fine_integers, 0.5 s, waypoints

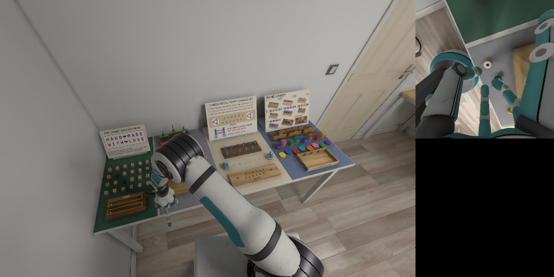R 425 386 61, 0 -1 -100, 50 -86 0, 29, tips 0 -23 147, 112 -37 129, 13 18 146, -13 18 146, -110 -36 132. Base. Camera 22 185 1009, 69 -4 -72, -5 -100 0
42464,38636,6108,30285,8171,-53,2889,0,-2256,14655,11244,-3667,12920,1301,1831,14607,-1307,1809,14629,-10979,-3555,13202,0,0,0

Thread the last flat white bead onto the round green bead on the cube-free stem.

43284,39631,1355,30295,8169,-42,2884,0,-2265,14655,11184,-3610,12977,1297,1775,14611,-1290,1815,14642,-11326,-3695,12832,10,8,0
